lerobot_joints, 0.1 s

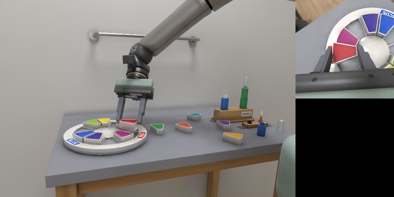R joints -4 61 37 81 -3 63 61, 476 332 842, -50 29 -82, 50 87 0, 50. Torso joints 521. Camera -70 452 1009, 94 -30 -19, -30 -95 2
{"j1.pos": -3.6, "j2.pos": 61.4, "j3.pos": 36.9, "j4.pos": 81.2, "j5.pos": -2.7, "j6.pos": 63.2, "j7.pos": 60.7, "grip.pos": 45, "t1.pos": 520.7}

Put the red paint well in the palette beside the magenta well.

{"j1.pos": -3.8, "j2.pos": 62.4, "j3.pos": 36.5, "j4.pos": 81.0, "j5.pos": -2.9, "j6.pos": 62.6, "j7.pos": 60.3, "grip.pos": 36, "t1.pos": 520.7}
